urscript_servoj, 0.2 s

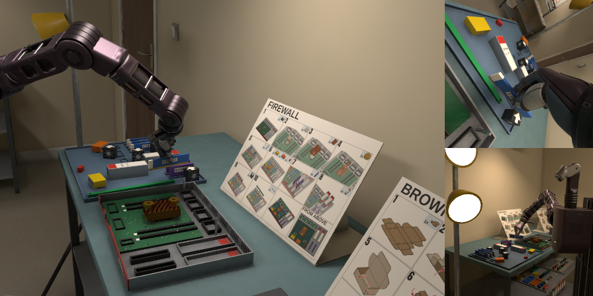R joints 9 117 -67 79 8 59 33, 271 -557 95, 27 -14 -95, 47 88 0, 1, tips 13 33 104, 20 46 105, 5 46 105, -9 35 47, -18 35 43. Torso joints 649. Base. Camera -721 -1159 554, 86 38 -34, 41 -91 4
servoj([0.1561, 2.0337, -1.1631, 1.3865, 0.1456, 1.0364, 0.5741])
rq_move(251)
set_thumb([0.013, 0.033, 0.104])
set_index([0.020, 0.046, 0.105])
set_middle([0.005, 0.046, 0.105])
set_ring([-0.009, 0.035, 0.047])
set_little([-0.018, 0.035, 0.043])
set_torso([0.649])
set_base([0.000, 0.000, 0.0000])

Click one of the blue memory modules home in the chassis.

servoj([0.1588, 2.0238, -1.1702, 1.3667, 0.1471, 1.0509, 0.5687])
rq_move(255)
set_thumb([0.015, 0.048, 0.098])
set_index([0.018, 0.039, 0.102])
set_middle([0.005, 0.039, 0.102])
set_ring([-0.009, 0.036, 0.047])
set_little([-0.018, 0.034, 0.044])
set_base([-0.008, -0.011, -0.0312])
